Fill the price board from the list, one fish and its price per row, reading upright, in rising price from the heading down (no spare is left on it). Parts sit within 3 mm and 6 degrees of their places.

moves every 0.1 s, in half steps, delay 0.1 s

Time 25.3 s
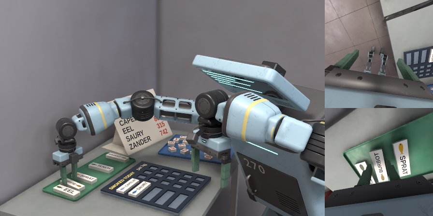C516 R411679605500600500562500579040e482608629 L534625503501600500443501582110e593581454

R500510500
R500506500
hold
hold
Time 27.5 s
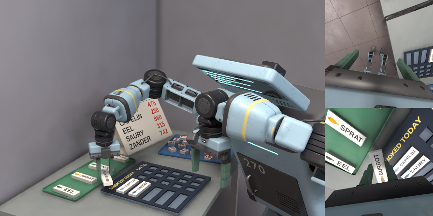C516 R454668595499600500598501518033e494589656 L534625503501600500443501582110e593581454

R620504474500558498500
R618506475500558498500
R609512476500554498500
R599518477500550498500
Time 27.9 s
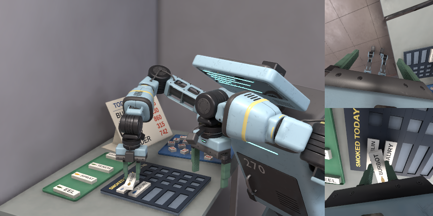C516 R479669589500600500597500476033e497586658 L534625503501600500443501582110e593581454

R581520481500540500500
R562520485500530500500
R539516490498520498500
R523510495498512498500
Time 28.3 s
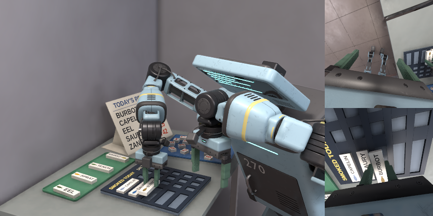C516 R493673586500600500589500454033e497583654 L534625503501600500443501582110e593581454

R510506499500506500500
hold
hold
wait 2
R498508498
